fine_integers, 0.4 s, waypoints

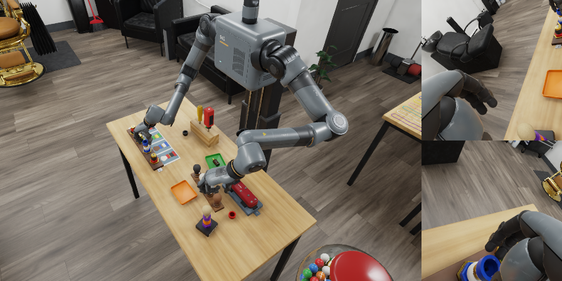R 514 -206 87, -6 9 -99, 54 -84 -11, 43, tips 17 17 124, 26 77 125, 6 76 125, -13 40 66. L 469 370 288, 0 0 -100, -76 65 0, 58, tips 17 -10 124, 27 -84 125, 6 -85 125, -13 -40 66. Base. Camera 813 811 1064, -42 -59 -69, -82 57 1
51422,-20618,8702,-29132,-8525,473,4310,1704,1683,12372,2623,7651,12486,560,7636,12465,-1310,3998,6589,46949,37028,28783,13222,-28483,40,5813,1658,-952,12404,2692,-8374,12485,560,-8457,12479,-1308,-3988,6623,0,0,0

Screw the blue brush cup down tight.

51451,-20557,8728,-22839,-20292,1030,4349,1715,1614,12387,2648,7655,12484,560,7709,12462,-1310,3996,6672,46928,37007,28798,13228,-28488,30,5821,1661,-961,12405,2689,-8392,12485,560,-8507,12488,-1331,-4024,6571,3,-1,1
